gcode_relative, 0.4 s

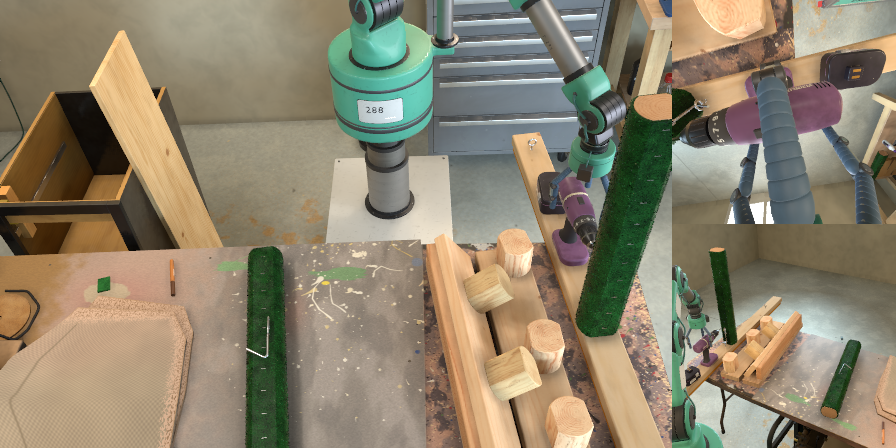R 655 532 199, 0 0 -100, -80 -60 0, 128. Camera 1937 129 1500, -68 -13 -72, -7 99 -10

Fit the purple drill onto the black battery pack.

G91 G1 X0.2 Y0.2 Z-5.8
